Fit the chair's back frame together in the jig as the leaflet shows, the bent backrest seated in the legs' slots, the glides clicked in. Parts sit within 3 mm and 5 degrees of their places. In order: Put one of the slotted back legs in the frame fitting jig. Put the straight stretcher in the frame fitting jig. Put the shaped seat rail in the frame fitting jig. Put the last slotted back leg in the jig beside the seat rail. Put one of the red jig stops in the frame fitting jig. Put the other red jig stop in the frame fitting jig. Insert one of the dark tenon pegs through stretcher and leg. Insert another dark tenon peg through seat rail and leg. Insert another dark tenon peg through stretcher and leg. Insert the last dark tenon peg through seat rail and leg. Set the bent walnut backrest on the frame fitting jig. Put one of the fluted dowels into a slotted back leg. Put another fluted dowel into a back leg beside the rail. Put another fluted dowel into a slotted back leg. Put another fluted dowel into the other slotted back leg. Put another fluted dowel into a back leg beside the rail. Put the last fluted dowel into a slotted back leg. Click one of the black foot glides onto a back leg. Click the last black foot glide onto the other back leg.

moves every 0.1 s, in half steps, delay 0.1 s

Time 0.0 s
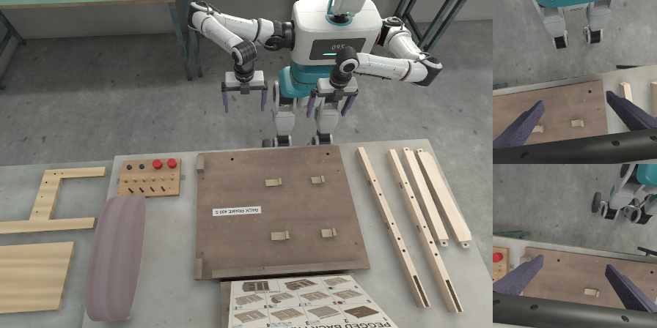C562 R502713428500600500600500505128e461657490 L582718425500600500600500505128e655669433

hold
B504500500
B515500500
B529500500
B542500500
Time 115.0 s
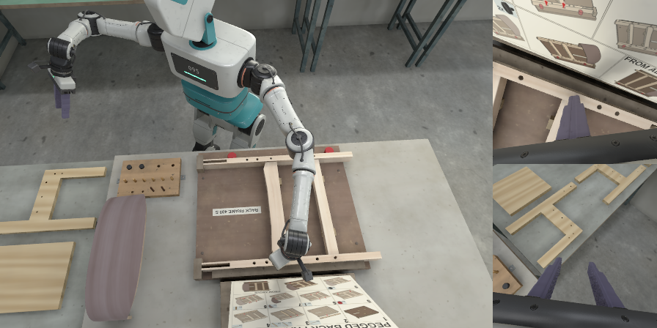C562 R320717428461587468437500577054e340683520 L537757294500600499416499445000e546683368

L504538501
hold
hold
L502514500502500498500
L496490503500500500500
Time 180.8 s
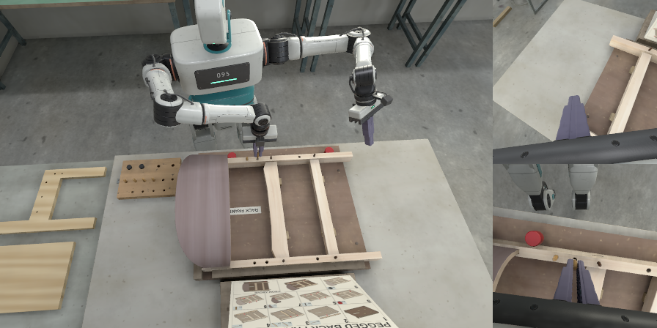C562 R516752400500600500600500506008e445664387 L618716390532587462423500436000e613680486

hold
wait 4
R498512498
R498522500502500498500
R500522500
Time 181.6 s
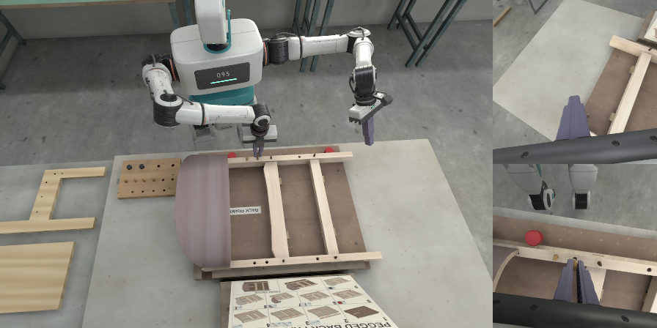C562 R515754400500600500600500506008e444665387 L618716390532587462423500436000e613680486

R500516500500500500500
R500512500
R498514500
hold
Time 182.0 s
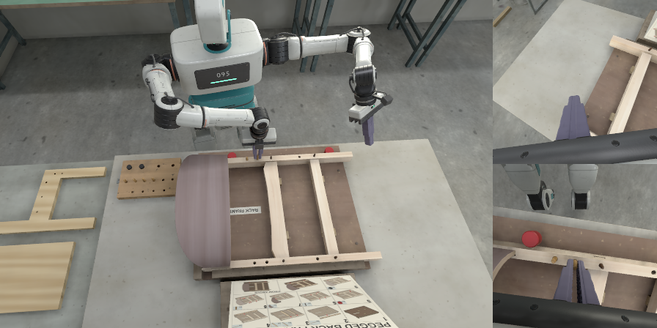C562 R515756400500600501600500506008e445666387 L618716390532587462423500436000e613680486

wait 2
R498506500
R498502498500500500516
R500500498
hold
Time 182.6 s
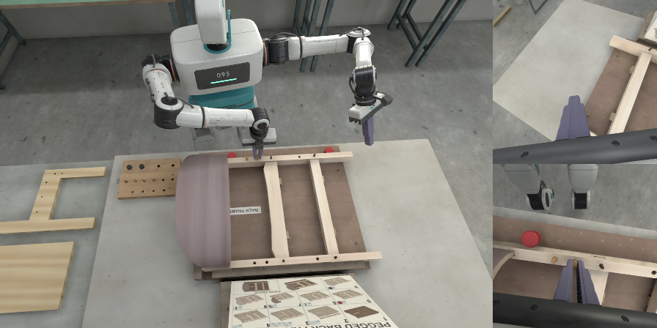C562 R515757400501600501600499506008e444666386 L618716390532587462423500436000e613680486

hold
hold
hold
R500498502
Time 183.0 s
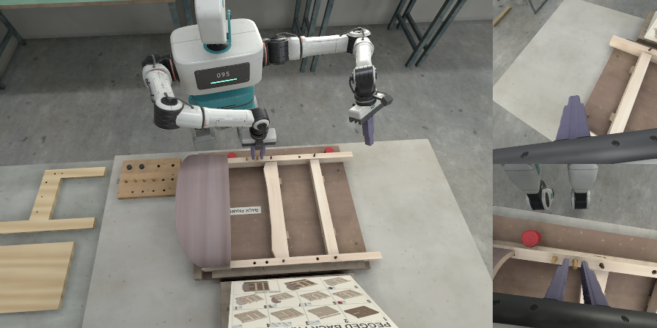C562 R515757399501600501600499506024e444666386 L618716390532587462423500436000e613680486

R500488500
R500476500
R500474500e499480506
R498480502500500502500
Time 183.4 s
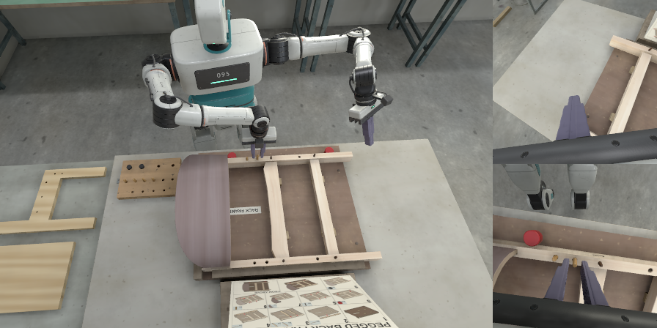C562 R515753400501600501600499506024e444664387 L618716390532587462423500436000e613680486

hold
R500496500
hold
R500500500500500500476
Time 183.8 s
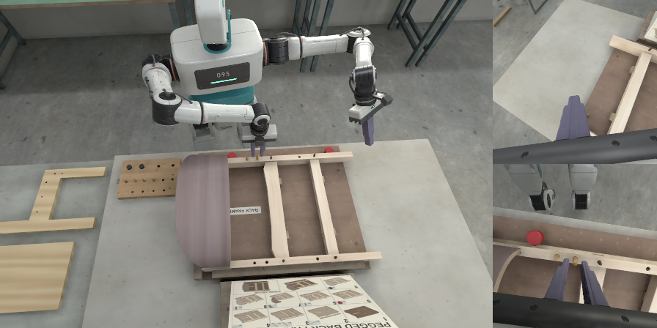C562 R515751400500600500600500506024e444663388 L618716390532587462423500436000e613680486

hold
hold
hold
hold
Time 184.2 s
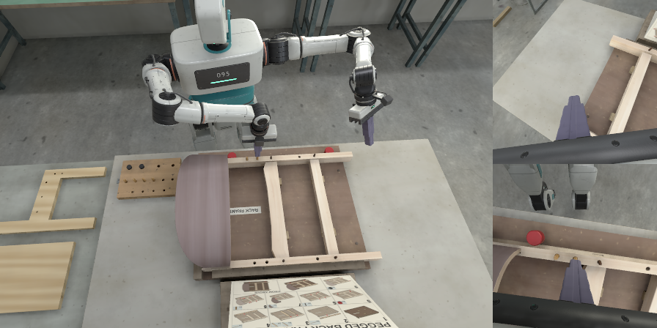C562 R515751400500600500600500506000e444663388 L618716390532587462423500436000e613680486

hold
R500504500
R500512500
R500518500
R500520500
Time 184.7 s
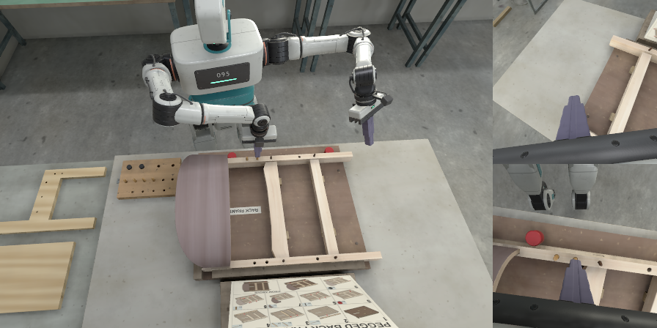C562 R515753400500600500600500506000e444663387 L618716390532587462423500436000e613680486

R498526500
R496534499
R494538501
R494542501
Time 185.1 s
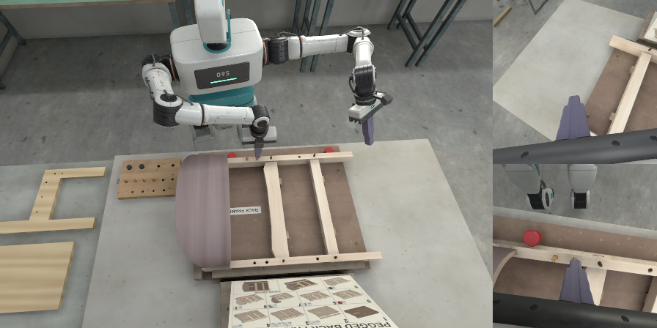C562 R516754400501600500600499506000e444664387 L618716390532587462423500436000e613680486

R496538501
R496528501500500502500
hold
hold
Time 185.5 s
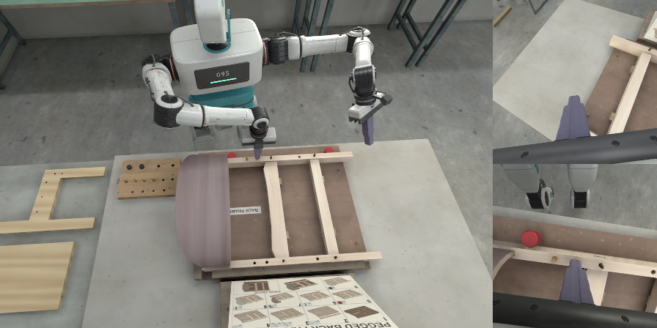C562 R515756400501600499600499506000e445665387 L618716390532587462423500436000e613680486

R496502499
R496476499500500500500
R494434497500502498500
R488400498502504498500
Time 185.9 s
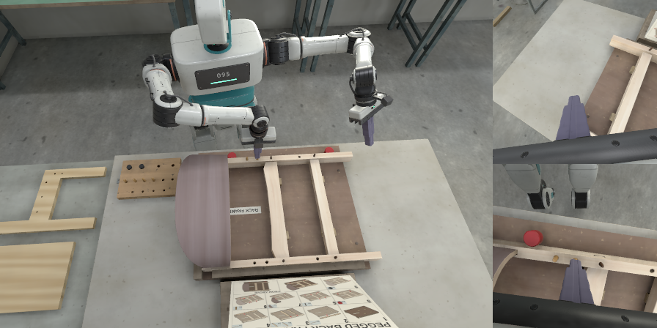C562 R515753400501600500600499506000e444664387 L618716390532587462423500436000e613680486

R476388495504506499500
R463388493506510497526e441448506
R443396490511514495500e421456504
R425410488513518496500e403470501
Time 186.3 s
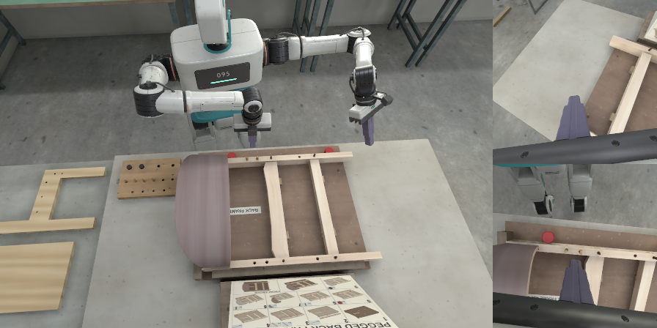C562 R508728398504600503600496500000e434654388 L618716390532587462423500436000e613680486

R407430486515524494500e387488499
R395448484517526494500e372502503
R388468481519528492500e367518511
R384484481521530493500e364532518
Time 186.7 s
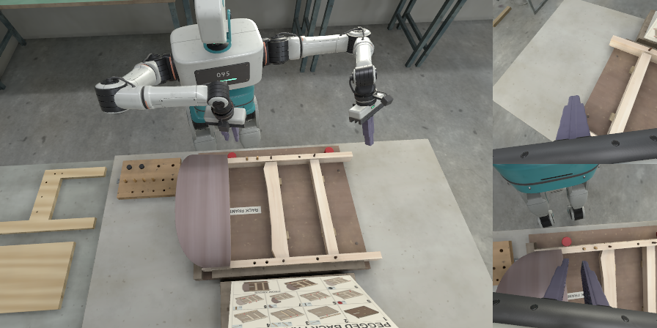C562 R488714395511599513598492481026e409650389 L618716390532587462423500436000e613680486

R382500480521530493500e369542529
R384512481521530493500e376548540
R384522479519530494500
R386528479519528494500
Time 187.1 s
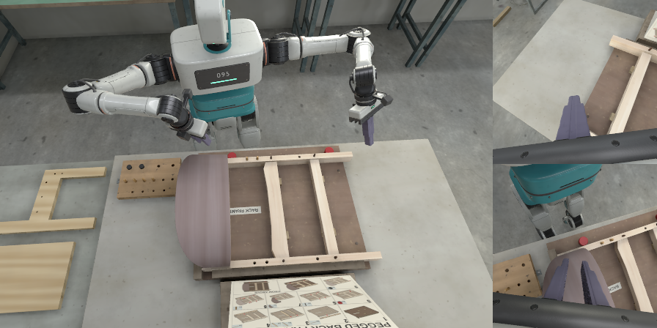C562 R462714391522595524590489458026e379659395 L618716390532587462423500436000e613680486

R388536479519528494500
R392544480519528494500
R394552480517528494500
R398558480517526494500
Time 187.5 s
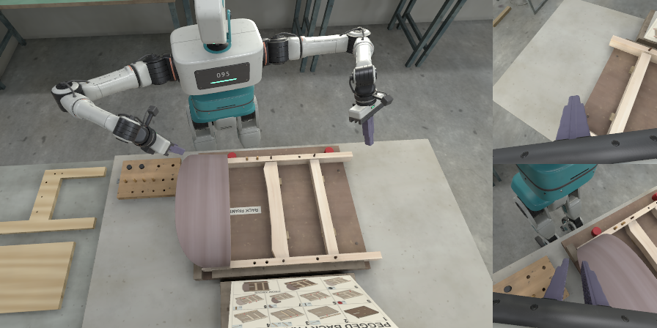C562 R438722387534589531578492438026e358673409 L618716390532587462423500436000e613680486

R402564481515524494500
R408572482515524494500
R416580483515522496500
R423588484513520496500
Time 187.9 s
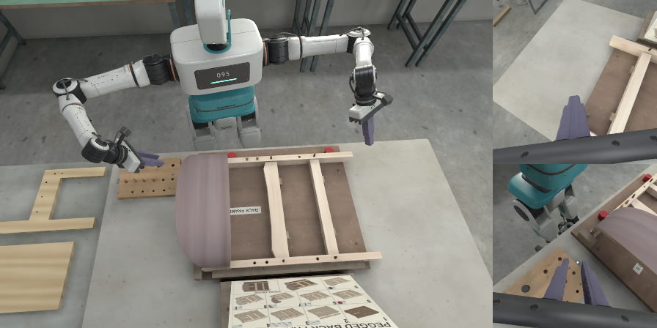C562 R417737383545582534565496424026e348683423 L618716390532587462423500436000e613680486

R439594488508516497500
R455592490506510499500
R473572492502506500500
R486550496500504500500e501500494
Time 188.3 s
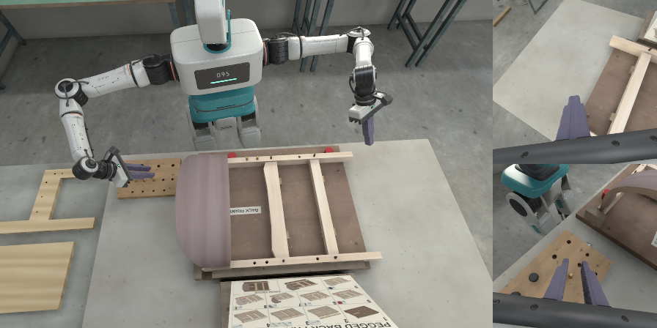C562 R405756380551579535556500417026e346688427 L618716390532587462423500436000e613680486

R494524499e501496496
hold
R500500500500500502500
hold
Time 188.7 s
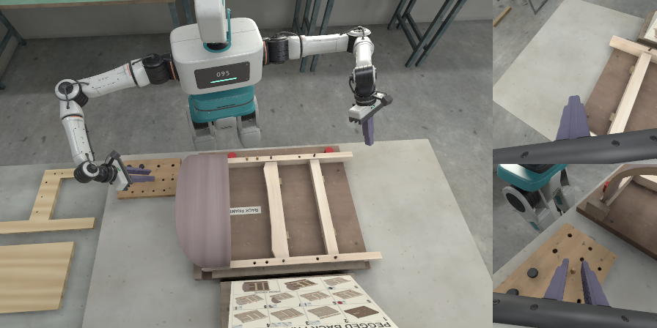C562 R403761380552579534555500417026e347687426 L618716390532587462423500436000e613679486

R502502500
R502518500
R502534502
R502534502
